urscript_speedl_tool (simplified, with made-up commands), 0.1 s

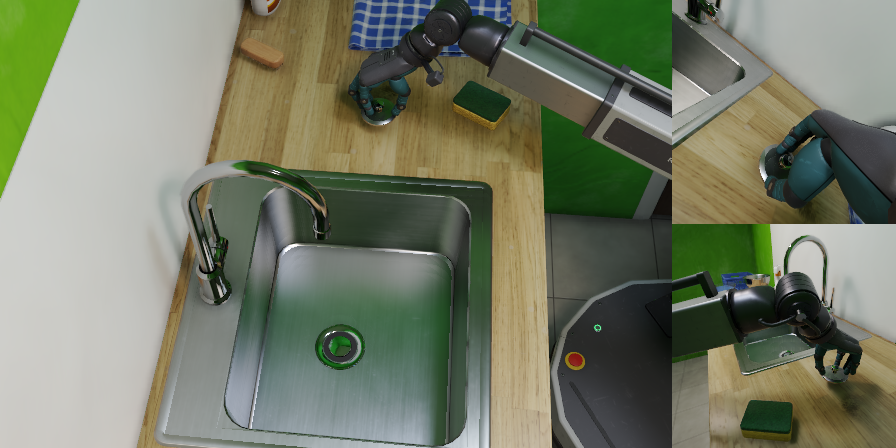R 39 1207 1073, -2 100 -5, -99 -1 10, 40, tips 16 17 122, 21 64 122, 4 80 123, -12 67 120, -28 70 108. Camera 1422, -3 83 56, 100 3 0

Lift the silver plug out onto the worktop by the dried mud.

speedl(in_tool([-0.025, -0.004, 0.072, 0.00, 0.00, 0.00]), a=5)
rq_move(194)
set_thumb([0.000, 0.000, 0.000])
set_index([0.000, 0.000, 0.000])
set_middle([0.000, 0.000, 0.000])
set_ring([0.000, 0.000, 0.000])
set_little([0.000, 0.000, 0.000])
